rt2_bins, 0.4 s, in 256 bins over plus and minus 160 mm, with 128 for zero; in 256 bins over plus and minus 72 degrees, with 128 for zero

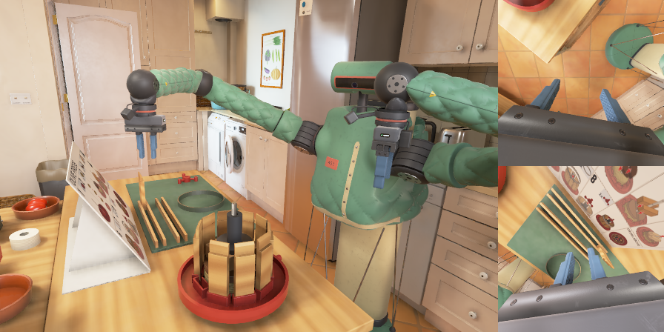R 824 -239 238, 0 0 -100, 77 -64 0, 26. L 493 342 260, 0 0 -100, -94 -34 0, 76. Base. Camera 1150 674 476, -60 -75 -28, -79 62 2

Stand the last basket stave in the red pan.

0 122 49 112 128 128 168 195 128 128 128 128 128 128 79 128 128 128
